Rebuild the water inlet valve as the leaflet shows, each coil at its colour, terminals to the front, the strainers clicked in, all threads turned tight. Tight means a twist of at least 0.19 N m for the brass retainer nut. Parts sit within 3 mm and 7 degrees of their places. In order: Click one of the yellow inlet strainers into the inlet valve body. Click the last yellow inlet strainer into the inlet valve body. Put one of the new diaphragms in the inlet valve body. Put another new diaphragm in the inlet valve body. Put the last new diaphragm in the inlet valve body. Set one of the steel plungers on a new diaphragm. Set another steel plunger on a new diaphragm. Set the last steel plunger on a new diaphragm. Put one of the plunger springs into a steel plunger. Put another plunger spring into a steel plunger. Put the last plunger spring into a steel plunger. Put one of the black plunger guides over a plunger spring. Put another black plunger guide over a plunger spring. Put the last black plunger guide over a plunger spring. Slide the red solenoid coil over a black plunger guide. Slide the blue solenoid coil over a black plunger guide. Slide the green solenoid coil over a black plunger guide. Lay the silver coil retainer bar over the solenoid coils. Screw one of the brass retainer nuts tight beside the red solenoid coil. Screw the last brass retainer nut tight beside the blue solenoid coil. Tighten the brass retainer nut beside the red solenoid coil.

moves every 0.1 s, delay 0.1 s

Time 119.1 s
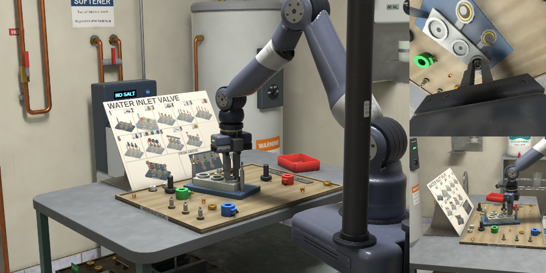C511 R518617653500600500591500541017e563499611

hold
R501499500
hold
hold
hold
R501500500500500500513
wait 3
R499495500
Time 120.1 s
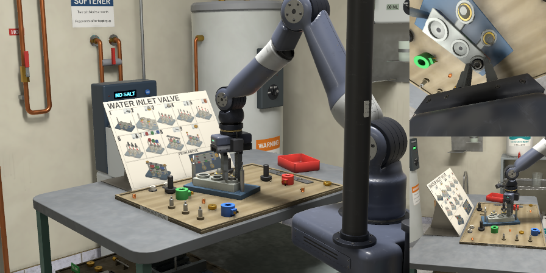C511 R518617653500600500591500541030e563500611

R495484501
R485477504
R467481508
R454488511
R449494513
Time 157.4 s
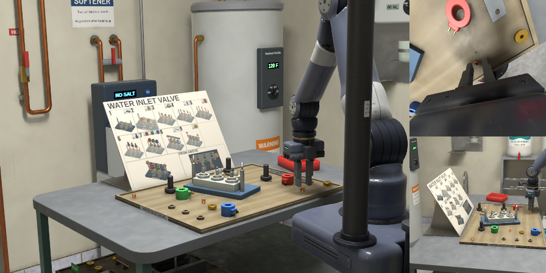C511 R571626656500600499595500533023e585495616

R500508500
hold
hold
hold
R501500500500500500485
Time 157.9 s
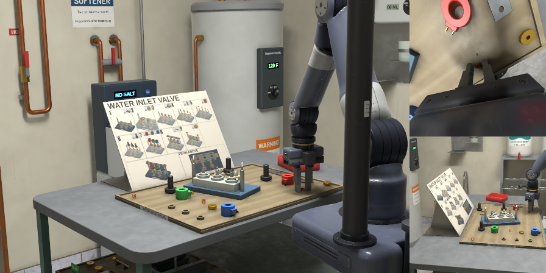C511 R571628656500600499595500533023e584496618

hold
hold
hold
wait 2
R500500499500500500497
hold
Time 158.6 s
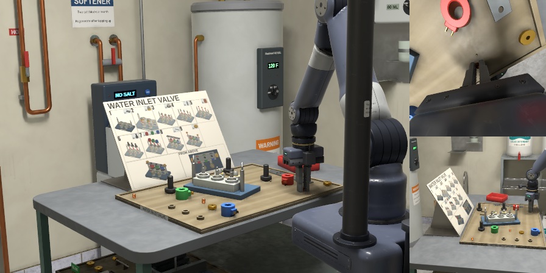C511 R571628656501600499595500533010e584496618

R498493499
R494480499
R484471499
R472467498
R463467497
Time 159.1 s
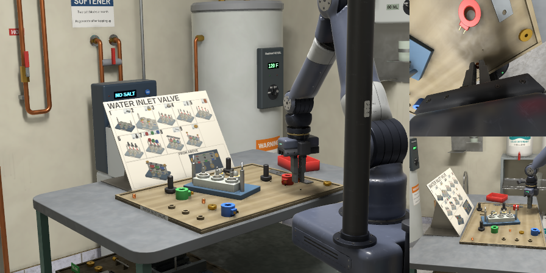C511 R563617656501600500595499533010e584492609

R459469496
R458471496500500501500
R457471497
R456472497
R455475496
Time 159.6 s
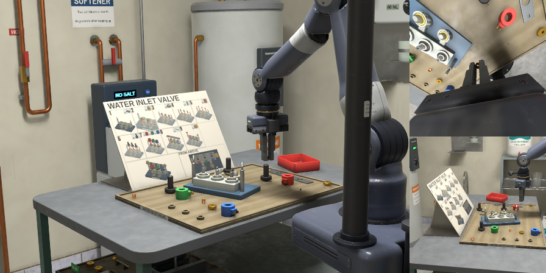C511 R540601654501600500595499533010e580490601

R456487496
R459507497
R466521498
R478525499
R489519499
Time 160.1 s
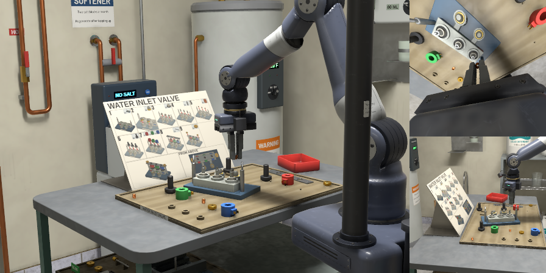C511 R520605653501600500595499533010e568495606

hold
hold
hold
hold
R501500500
R501502500
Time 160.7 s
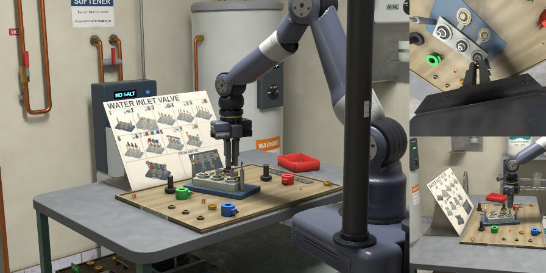C511 R519607653500600500595500533010e567496607

R501503500
R501503500
R501504500
R501504500
R501504500
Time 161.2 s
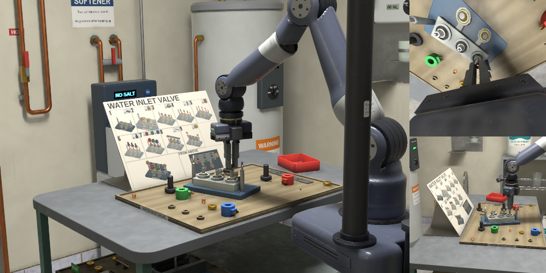C511 R519609653500600500595500533010e566497608

R501504500
R501504500
hold
hold
hold
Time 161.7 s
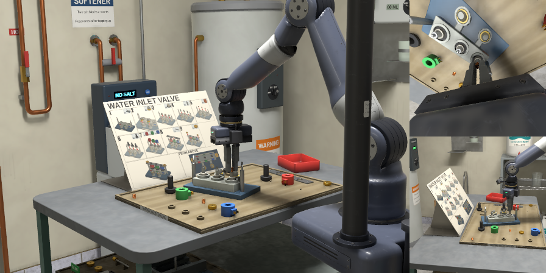C511 R519611653500600500595500533010e565497609

R501499499500500500513
hold
hold
R501500500
R501493499
R499481498
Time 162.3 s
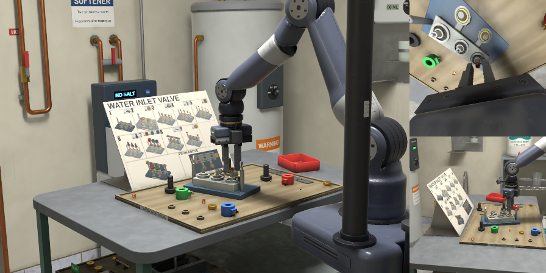C511 R519611653501600500595500533023e566497608

R491479491
R479487480
R473503473
R473520473
R475531476
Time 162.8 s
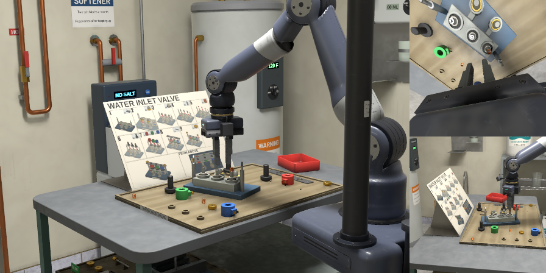C511 R509607644501600500595499533023e561497604

R477534478
R481531482
R487526487
R494517493
R498507497
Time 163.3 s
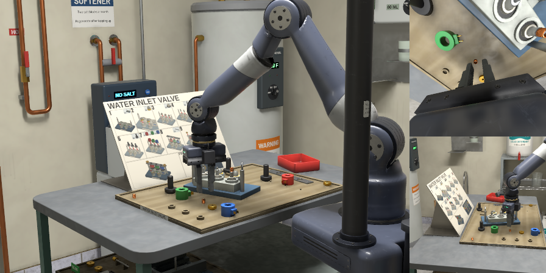C511 R498623635501600500595499533023e549505605

hold
hold
hold
R501504499
R501508499
R501509500
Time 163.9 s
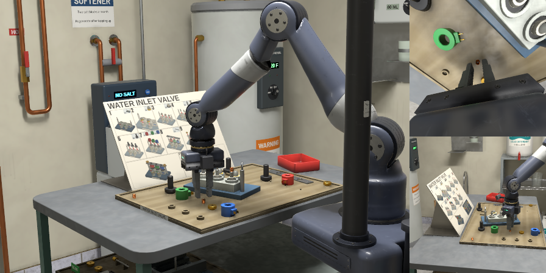C511 R498626634501600500595499533023e548506605

R501507500499500501500
R501504500
R501501500500500500500
R501499500
hold
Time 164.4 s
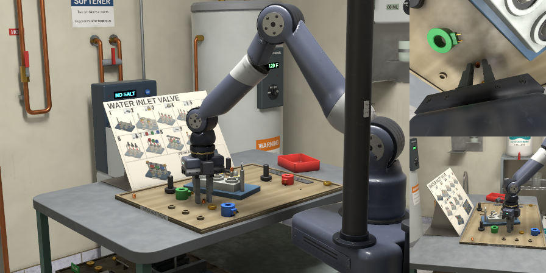C511 R498628634500600499595500533023e547507606

R501499500500500500485
hold
hold
hold
hold
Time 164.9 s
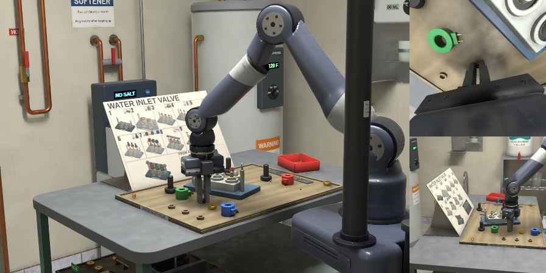C511 R498628634501600499595500533010e547507606

hold
R502497500
R503488502
R504478507
R507470516
R511467524
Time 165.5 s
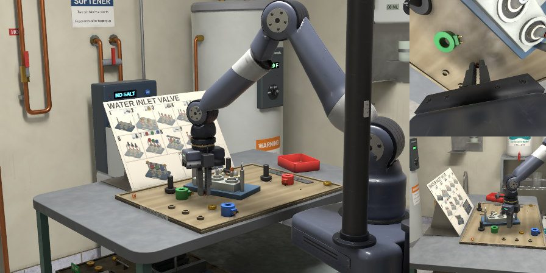C511 R499620638500600499594500533010e552503606

R513467529
R514469531
R514474533
R514482533
R512496528
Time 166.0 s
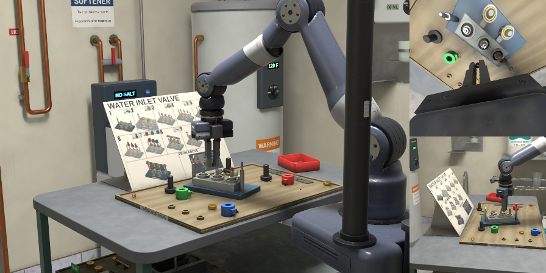C511 R506605655500600499594500533010e560500610

R509507520
R505507510
hold
R501499499501500500500
hold
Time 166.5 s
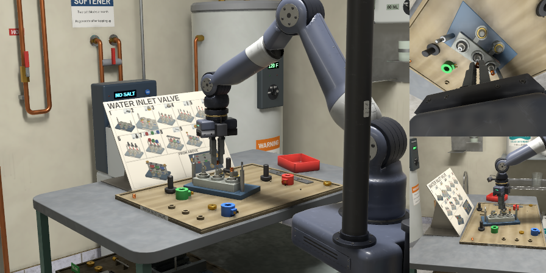C511 R508607660500600499594500533010e560502613

R501500500
R501501500
R501503500
R501504500
R501504500
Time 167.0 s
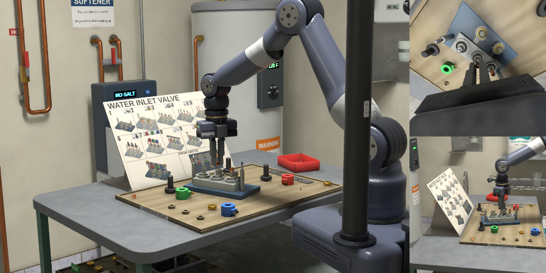C511 R508609661500600500595500533010e560502613

R501504500
R501504500
R501503499
R501503499
hold
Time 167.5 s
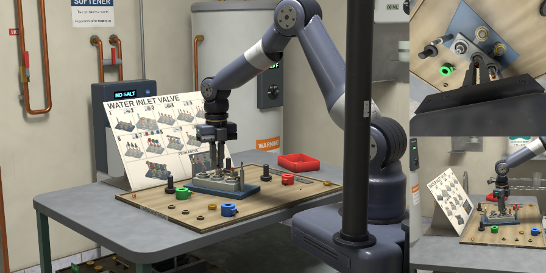C511 R508611660500600500595500533010e559503614

R501499500
hold
hold
hold
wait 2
R501499500500500500513
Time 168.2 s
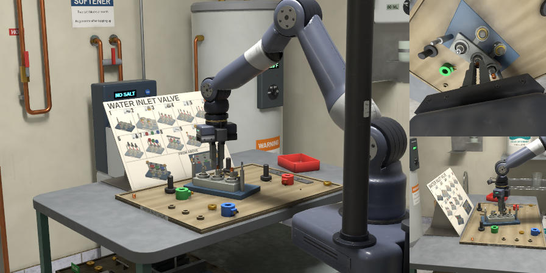C511 R508611661500600499595500533010e559503614

hold
hold
hold
hold
R499489499500501501500
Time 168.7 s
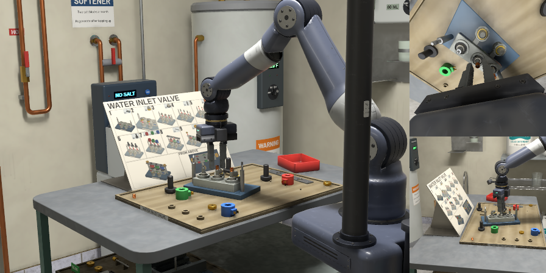C511 R508611661501600499595500533023e559503614

R494477498500504501500
R478478495500512500500
R461489492500520500500
R451500491500524500500
R449507490499525500500
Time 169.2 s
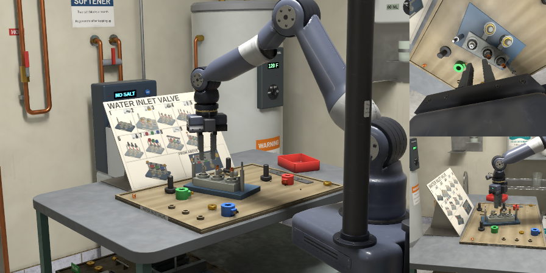C511 R495603658500600500599500511023e552506612

R450512490499525500500
R451515491500525501500
R452518491500525501500
R453520491500525501500
R455522491500523501500
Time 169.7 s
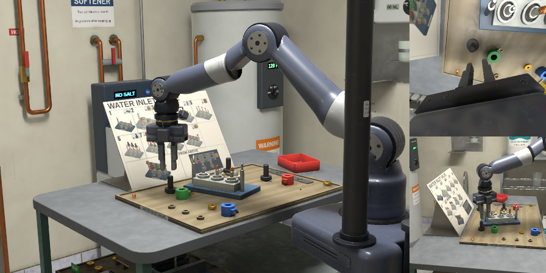C511 R467612654501600499593499464023e533524614

R457523491500522501500
R465522493500518501500
R475520495501513501500
R487512498501507501500
hold
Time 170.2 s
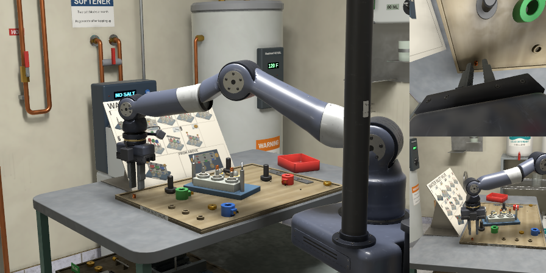C511 R448624650500600500576499435023e522545614

hold
hold
R501504500
R501509500
R502510500
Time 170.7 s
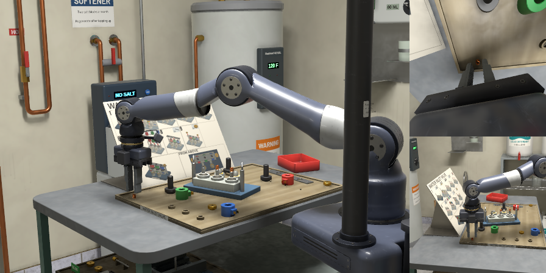C511 R448626650500600500576500435023e521546614

R502507499
hold
hold
R501499500
R501499500
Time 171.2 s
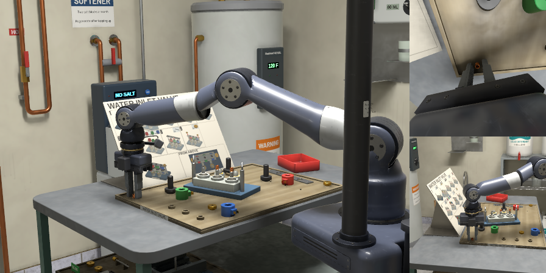C511 R448629650500600500576500435023e521546614

R501499500499500500485
hold
hold
hold
hold
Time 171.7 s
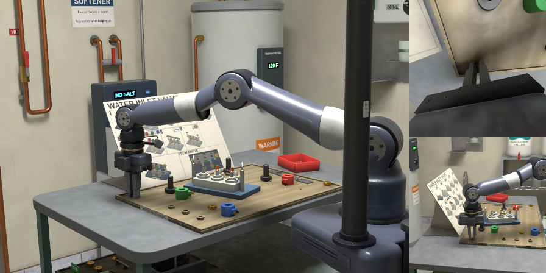C511 R448629650500600499576499435010e521547615

hold
R502499499501500500497
hold
R502497500500500500500
R505486501
R511475503500499500500
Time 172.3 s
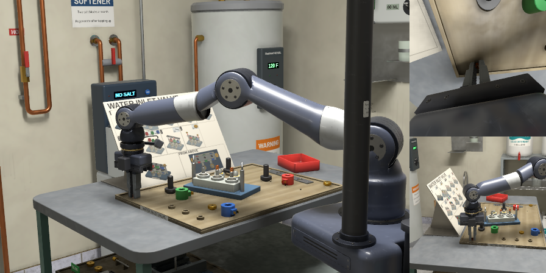C511 R448628650500600499576499435010e522545615

R524468507500496500500
R535468512500495500500
R540469514500495500500
R542471514500494500500
R544473514500493500500
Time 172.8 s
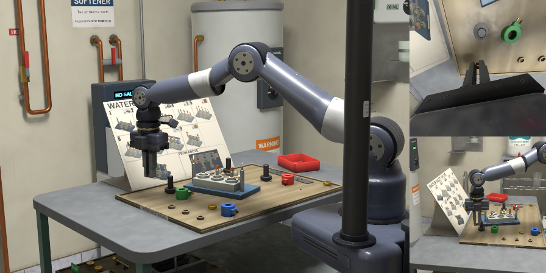C511 R464612656500600499581500441009e535523615

R545475515500493500500
R546477515500494499500
R545481515500494499500
R543492515500494499500
R539506513500494499500
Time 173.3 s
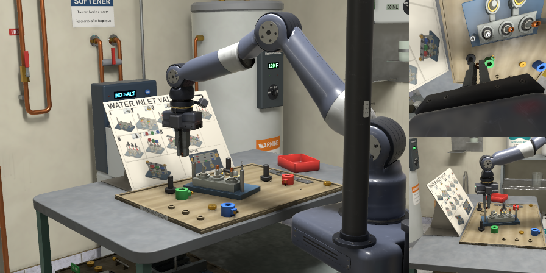C511 R488600664500600499587500452009e551509616

R527516509500496500500
R516520505500498500500
R507514502
hold
hold
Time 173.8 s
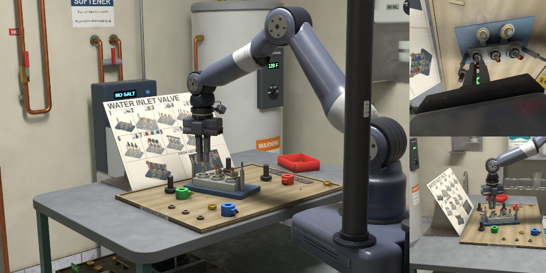C511 R498608668500600499590499456009e553508618

R501499499
R501501500
R501503501
R501504500
R501504500
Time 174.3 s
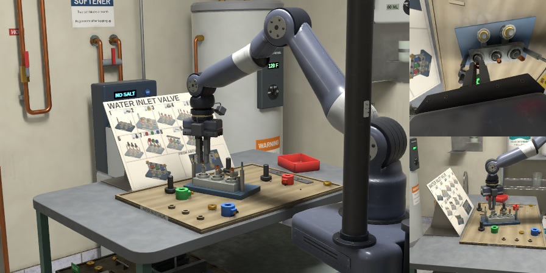C511 R498609668500600499590499456009e553509618

R501504499
R501503499
R501503499
R501504500
hold
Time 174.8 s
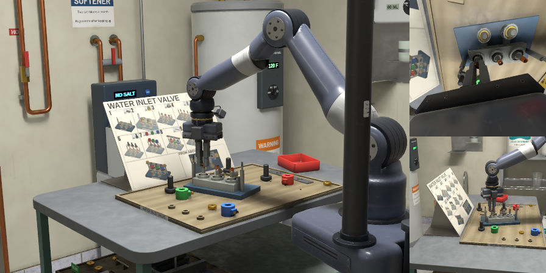C511 R498611668500600499590499456009e552510619

R501499500
hold
hold
hold
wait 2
R502499499500500500519
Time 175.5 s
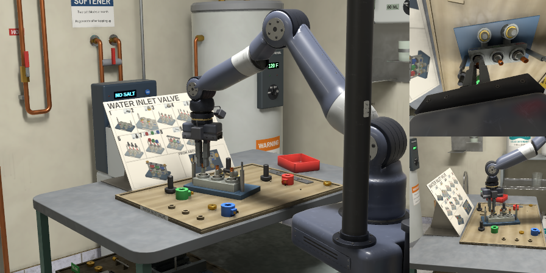C511 R498611668500600499590499456009e552510619

hold
hold
hold
R501497500
R501486500
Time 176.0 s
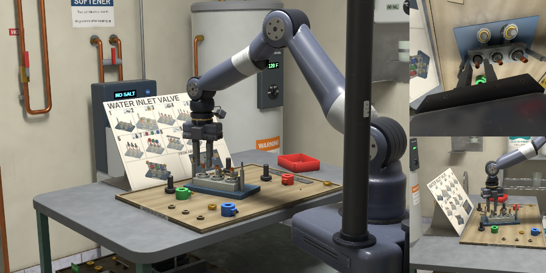C511 R498611668500600499590499456028e552510619

R498476499
R489471496
R479476494
R470496492
R465516491
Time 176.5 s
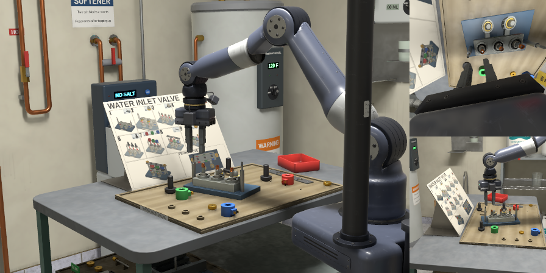C511 R489601666500600499590499456028e550510617

R466526491
R470527492
R477524493
R486518496
R494509498
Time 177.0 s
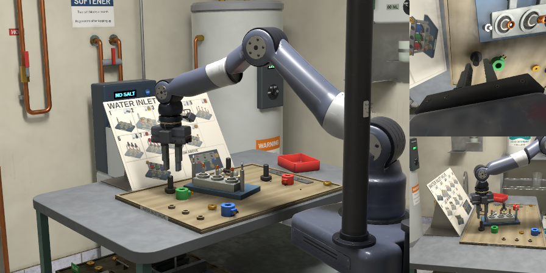C511 R474614662501600499590499456028e538522618

hold
hold
hold
hold
R501505500
R501512500
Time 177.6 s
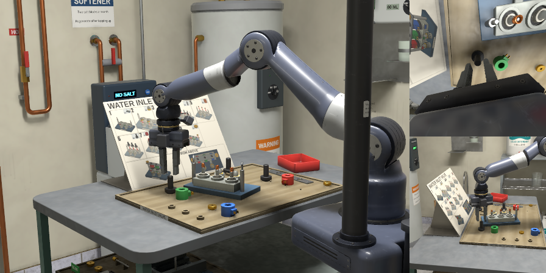C511 R473616662500600499590499456028e537523619

R502515500
R502513499
R501511499
R501508499
R501503500501500501500
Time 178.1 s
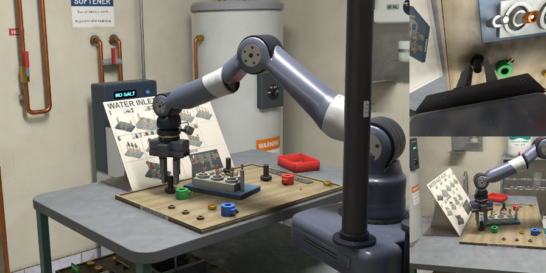C511 R474623662501600499590499456028e536526620

R501500500
hold
hold
R501499499500500500479
hold
hold
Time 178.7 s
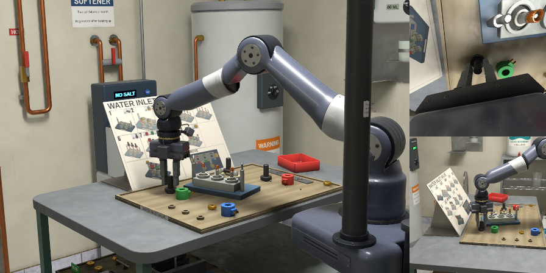C511 R473623662500600500590500456018e536526620

hold
hold
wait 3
R503491500500498500500
R507478501500496500500
R513466502500492500500
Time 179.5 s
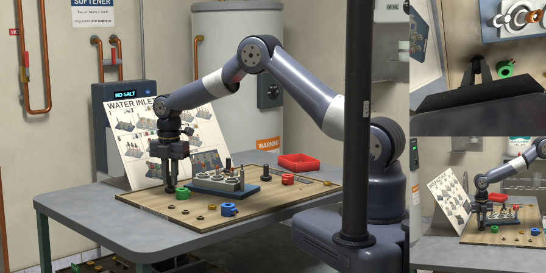C511 R474621662500600500591500458016e538523619

R519460504500486500500
R523458505500482500500
R524460505500481499500
R524464505500481499500
R524470505500482500500
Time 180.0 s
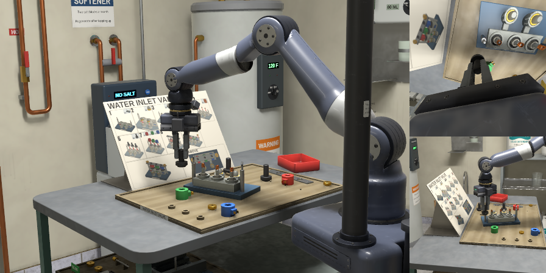C511 R485600665500600500599500487016e549510616

R524482505500482500500
R525499505500482499500
R521513504500484499500
R517519504500487500500
R511516502500491500500
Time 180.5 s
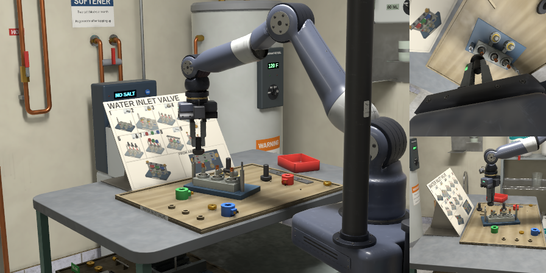C511 R496598667500600500598500519016e555506616

R505507501
R502500500
hold
hold
R501500499
R501502499
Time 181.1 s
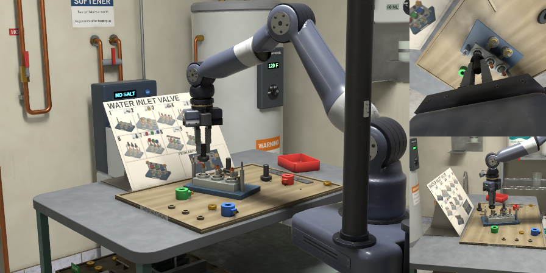C511 R498601668501600500597500524016e555506616

R501503499
R501504499
R501504499
R501504499
R502505500
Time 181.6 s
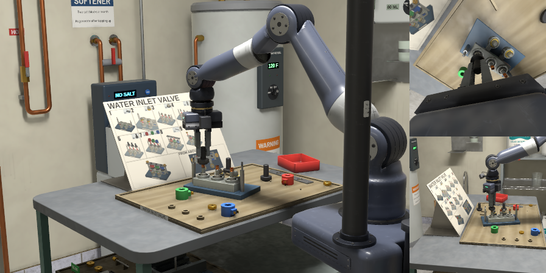C511 R498603667501600500597500524016e554507617

R502505500
R501505500
R501504499
R501504499
R501504500
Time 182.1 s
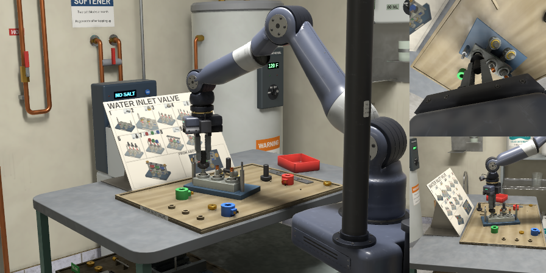C511 R498607667501600500597500524016e554508617

R501505500
R501504500
R501504499
R502504499
R502505500
